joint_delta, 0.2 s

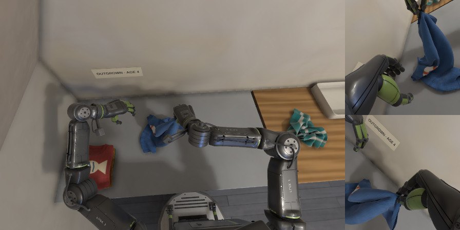R joints 113 8 -83 92 64 -81 72, 510 101 255, 26 7 -96, 93 25 27, 0, tips 15 39 125, 22 52 126, 2 48 125, -12 47 122, -28 49 109. L joints 92 57 -60 67 111 -87 -43, 546 342 217, 8 -13 -99, -52 84 -15, 58, tips 15 -10 124, 21 -83 125, 4 -83 126, -13 -83 121, -28 -86 109. Torso joints 262. Base. Camera 181 147 920, 46 -3 -89, -6 -100 0

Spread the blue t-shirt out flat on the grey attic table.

R512519512510503496490500t505537481i496478490m502492495r500501500l500500500 Lt500501500i500500500m500500499r500500500l500500500 B500500500
